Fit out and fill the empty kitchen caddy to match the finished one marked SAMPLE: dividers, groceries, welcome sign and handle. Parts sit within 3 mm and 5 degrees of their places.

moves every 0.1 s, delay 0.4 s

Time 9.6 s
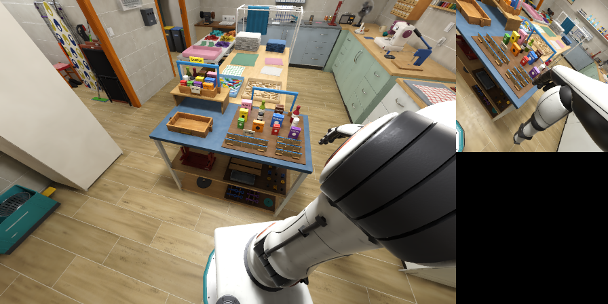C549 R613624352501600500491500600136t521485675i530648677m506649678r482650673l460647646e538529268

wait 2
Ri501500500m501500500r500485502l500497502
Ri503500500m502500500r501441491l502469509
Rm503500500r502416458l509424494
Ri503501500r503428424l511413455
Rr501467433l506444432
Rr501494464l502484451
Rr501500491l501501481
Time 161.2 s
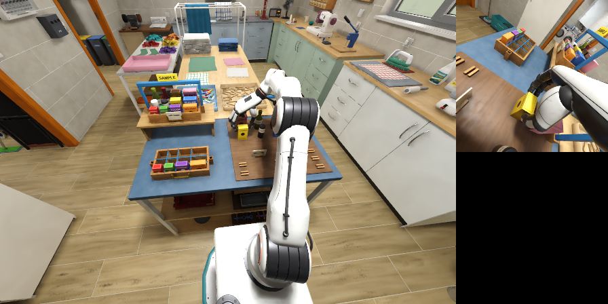C549 R524644425498600500400498490059t521527676i533607678m509607678r486557594l470556585e544561333

Rt502521496i499491498m500491497r500500496
R500498498t502519496r500500496l501501496
R498492492t501519496i499490498m500490497r500500496l501501497
R494485484r500500496l501501497
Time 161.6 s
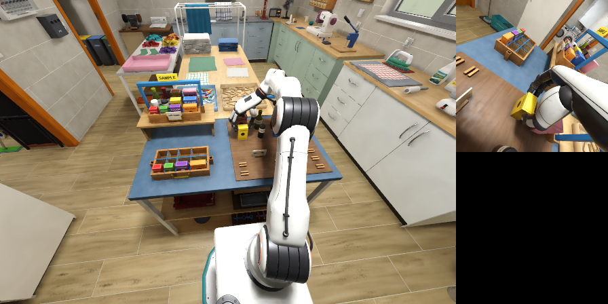C549 R524644425498600500400498490055t521529676i534605678m509605678r486557593l470556584e544561333

R484480476r500501496l500501497
R473479470r500501496l500500497
R464481467r499501496l500501497
R459484467
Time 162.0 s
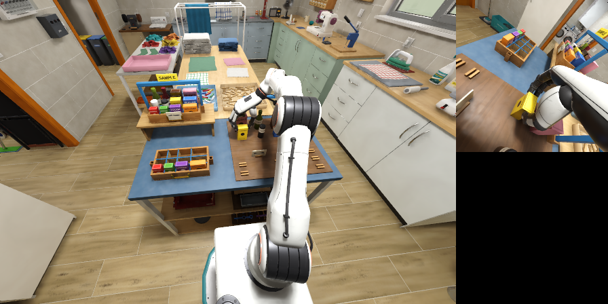C549 R524643423498600500400498490052t521531676i534604678m509604677r486557588l470557579e544559332

R456487469r499501497l500501497
R454488471
R454490471
R454491471r500502499l500501499
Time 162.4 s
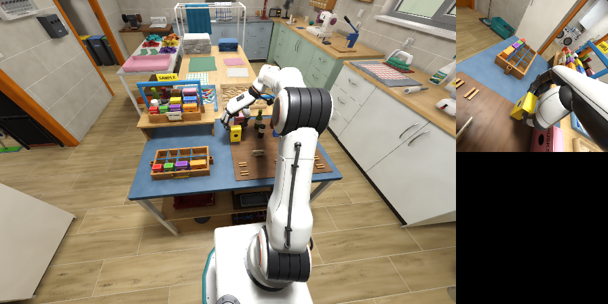C549 R511635411499600501400499490052t521531676i534604678m509604677r486558583l470558575e539548320

R454490472
R453490472
R453491472t502519497r500502499
R454492472
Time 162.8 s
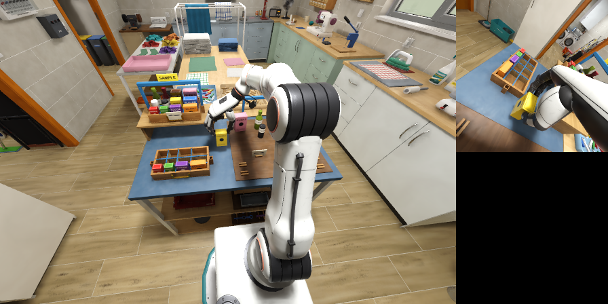C549 R491630399499600500400499490052t521531676i534604678m509604677r486558581l469559573e532540309

R453492471
R455494472
R458498474
R463502478
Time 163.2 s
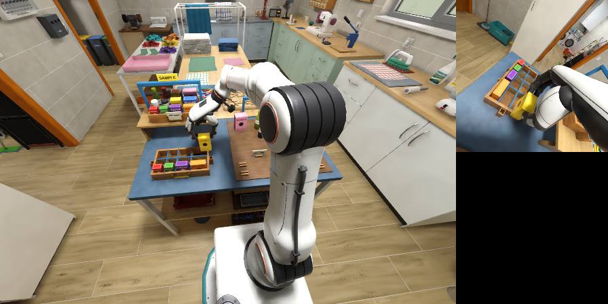C549 R470627387499600500400499490052t521531676i534604678m509604677r486561580l469560572e527536300

R474508484
R486511491
R496508496
hold
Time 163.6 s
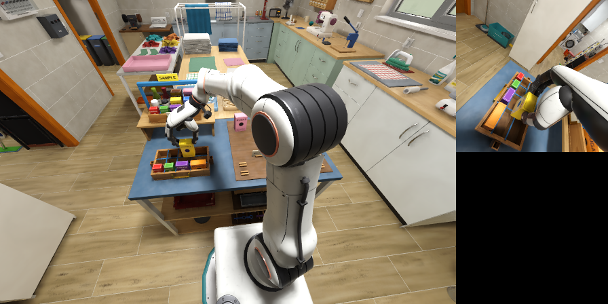C549 R450626376499600500400499490052t522531677i534604678m509604677r486561579l469560572e523534294

hold
hold
hold
hold
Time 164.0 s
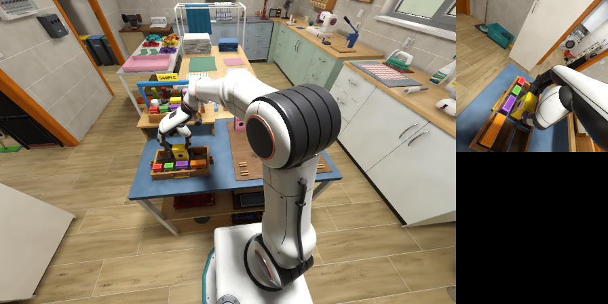C549 R444630373499600500400499490052t522531677i534604678m509604677r486561579l469560572e521535293

hold
R502499500
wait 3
R502505500
R502511500501499500500
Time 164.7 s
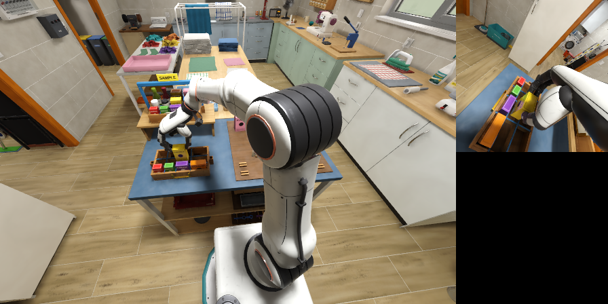C549 R444629373498600500400498490052t522531677i534604678m509604677r486561579l469560572e521534293

R502515500
R501515499
R501517499
R501517499
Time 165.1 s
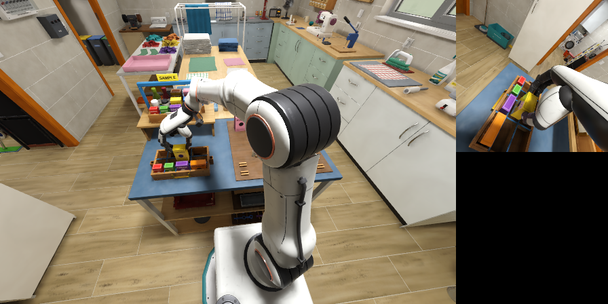C549 R445631373498600500401498490052t522531677i534604678m509604677r486561579l469560572e521535294

R501515499500500501500
R501512499
R501509499
R501505499
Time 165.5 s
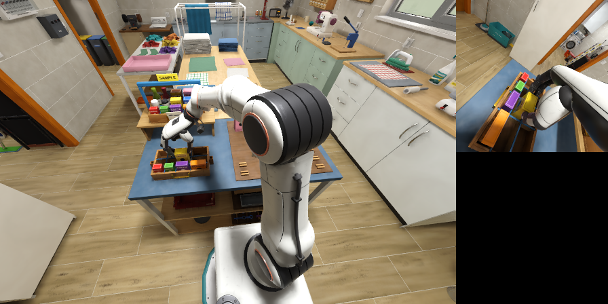C549 R445639373498600500401498489052t522531677i534604678m509604677r486561579l469560572e520536296

hold
hold
Rt501514497i499493499m499493499
Rt500505500i500498500m500498500
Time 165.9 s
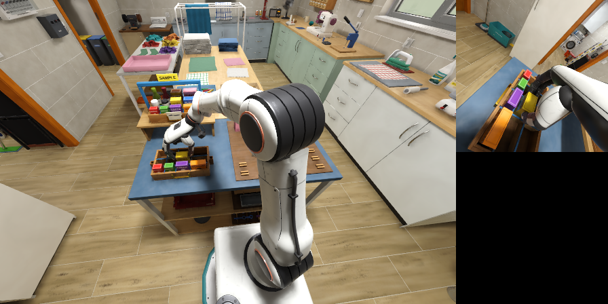C549 R444644373498600500401498489052t522531677i534604678m509604677r486561579l469560572e519537298

Rt500499500i500501500m500501500
Rt500499500i500501500
Rt500499500i500502500m500502500
Rt500498500i500502500m500502500
Rt500498500i500503500m500503500
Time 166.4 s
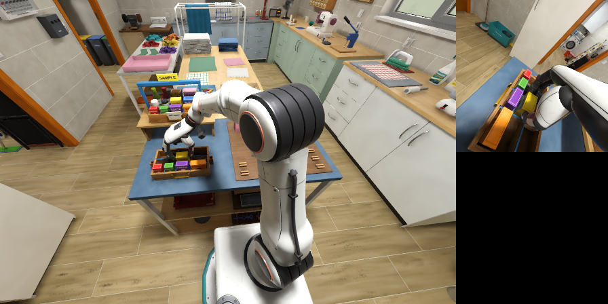C549 R444644373498600501401498489052t522531677i534605678m509604678r486561579l469560572e519537298

hold
Rt500498500i500500499r500500501l500500501
Rt500498500i500499500m500499500r500500504l500500504
Rm500499500r500496508l501497507
Rr500498505l501496508
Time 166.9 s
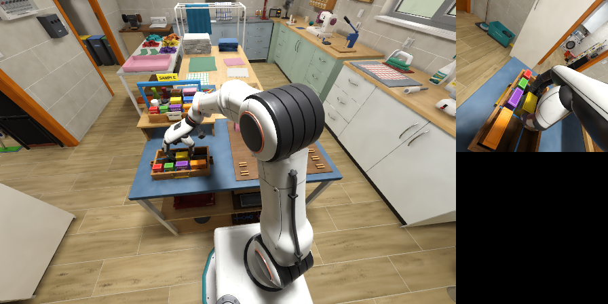C549 R444644373498600501401498489059t521527677i534608678m509608678r486561579l469560572e519537298

R501498500r500497508l501497506
R501492500r500499507l500500502
R502485499l501500502
R502482499l501500502
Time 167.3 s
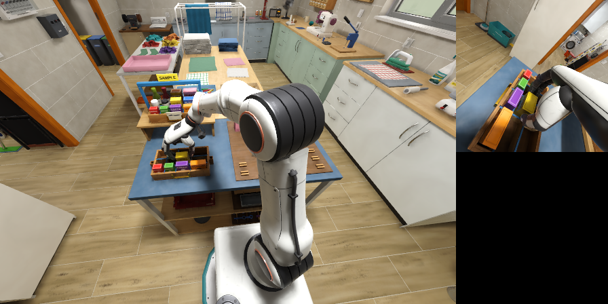C549 R444644373498600501401498489061t521525677i534608678m509608678r486560584l469559576e519537298

R501483499r500500501
R501489499l500500502
R501495499
hold
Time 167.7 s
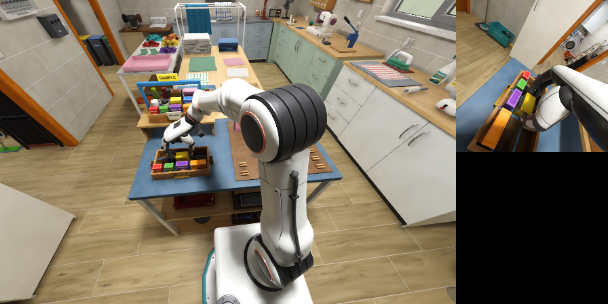C549 R444641374498600501401498489061t521525677i534608678m509608678r486557593l469556581e520536297

hold
R509494504t500498500i500502500m500502500l501499500
R518488509500501500500
R529487516500507500500
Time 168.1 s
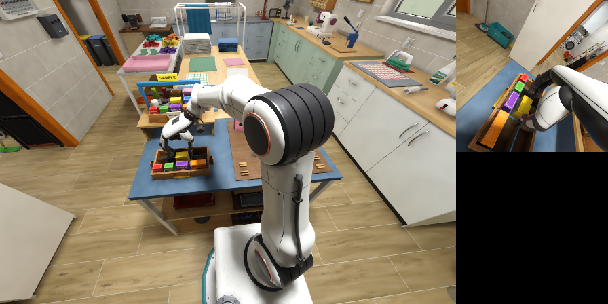C549 R444637373498600501401498489061t521525677i534608678m509608678r486557594l469556584e521535296

R536490520500513500500
R537493521500517500500
R535495519500518499500
R533496517500518499500
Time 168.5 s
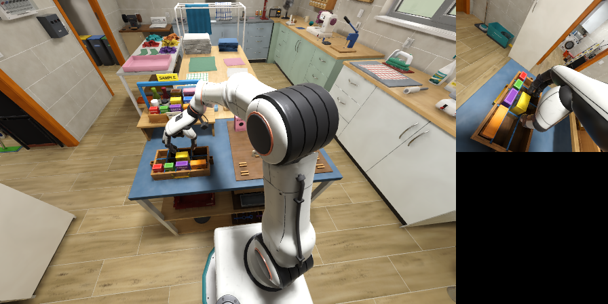C549 R449634376497600501400498491064t521524677i534609678m509610678r486557594l470555584e522535295

R531496517500518499500
R529497516501518499500
R528497516501519499500
R526497514501519499500
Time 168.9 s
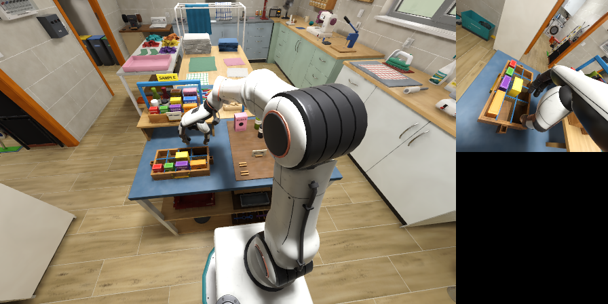C549 R465631385498600501401498517065t521523677i534610678m509610678r486557594l470555584e527533292

R525498513501518499500
R525498513501518499500
R524497514501518500500
R523498513501519500500
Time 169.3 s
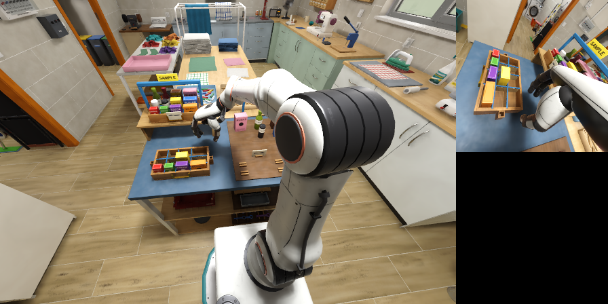C549 R477630392498600501410498543065t521523677i534610678m509610678r486557594l470555584e530532288

R523498512500518499500
R523497512500518499500
R522498513501519499500
R521499512501519499500
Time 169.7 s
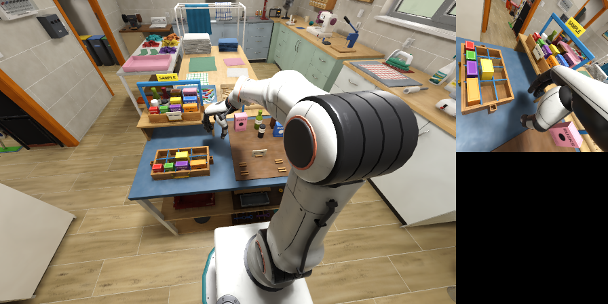C549 R488630398498600501425497566065t521523677i534610678m509610678r486557594l470555584e532531284

R521498512501518498500
R522498512501518498500
R521498512501518499500
R521498512500519499500
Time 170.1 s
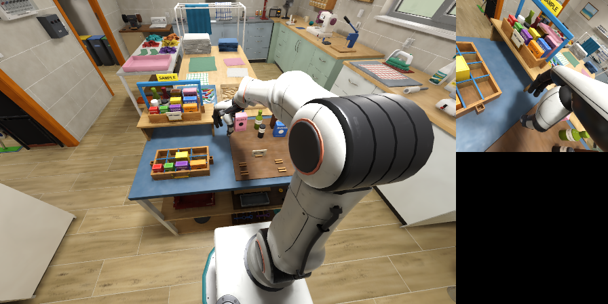C549 R498629404498600501447498585065t521523677i534610678m509610678r486557594l470555584e533530282

R521497512500519499500
R521497512501518499500
R521498511501518498500
R521498512501518498500
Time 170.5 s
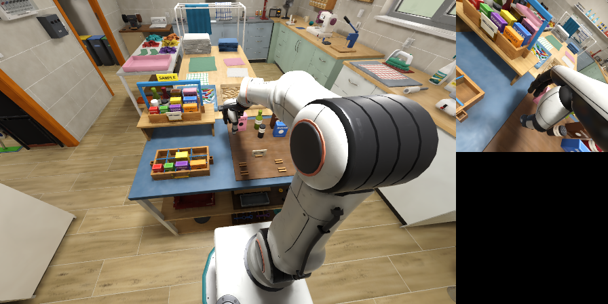C549 R507629409499600501472498596065t521523677i534610678m509610678r486557594l470555584e533530281

R520498512500518499500
R521498512500518499500
R521498512501518498500
R521498512501519498500
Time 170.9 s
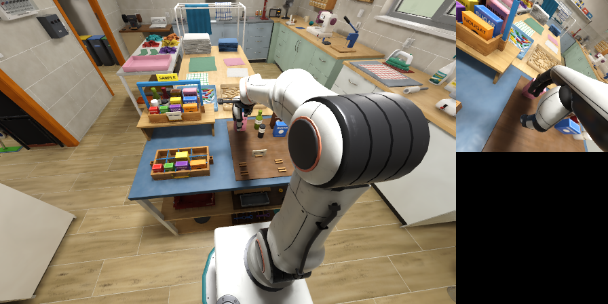C549 R517628414499600501500499600065t521523677i534610678m509610678r486557594l470555584e533531283

R521498513500519498500
R522498513500518498500
R522498513500518499500
R522498512501519499500
